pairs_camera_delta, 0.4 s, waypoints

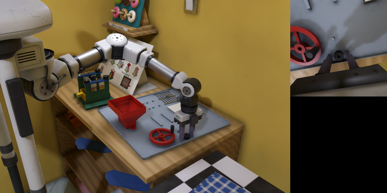R 177 164 1159, -1 89 46, 85 -24 48, 42. Base. Camera 693, 1 -89 -46

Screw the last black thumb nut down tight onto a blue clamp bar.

position x=+0 y=+0 z=+0 rotation rx=-0.1 ry=+0.2 rz=+0.0 grip=-42 | base forward=+0 left=+0 turn_left=+0.0
